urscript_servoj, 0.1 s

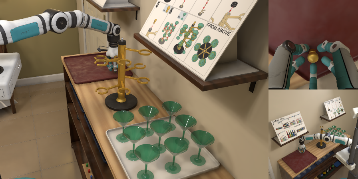R joints -37 78 34 -1 65 28, 666 456 892, 5 1 -100, 98 17 5, 42, tips 0 -29 147, 27 -9 146, 17 23 146, -17 24 146, -28 -9 146. Torso joints 758. Base. Camera 417 -1045 1587, 21 85 -49, 97 -23 4
servoj([-0.6502, 1.3556, 0.6019, -0.0212, 1.1316, 0.4834])
rq_move(187)
set_thumb([0.000, -0.029, 0.147])
set_index([0.027, -0.009, 0.146])
set_middle([0.017, 0.023, 0.146])
set_ring([-0.017, 0.024, 0.146])
set_little([-0.028, -0.009, 0.146])
set_torso([0.758])
set_base([0.000, 0.000, 0.0000])

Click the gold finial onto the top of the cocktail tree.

servoj([-0.6496, 1.3732, 0.5906, -0.0219, 1.1238, 0.4827])
set_index([0.028, -0.009, 0.147])
set_middle([0.018, 0.023, 0.147])
set_ring([-0.017, 0.025, 0.146])
set_base([0.000, 0.000, -0.0002])
